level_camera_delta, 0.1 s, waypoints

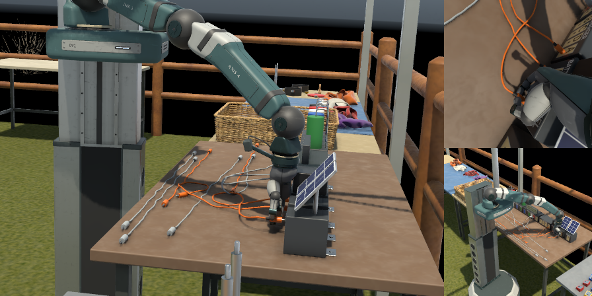R 137 473 1416, -15 80 -58, 18 60 78, 0, tips 17 37 105, 19 58 107, 6 44 63. Base. Camera 498, 1 21 98, 100 -4 0

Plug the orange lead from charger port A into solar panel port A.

R502499500500501500500t504519487i504480486m500500500 B500500500
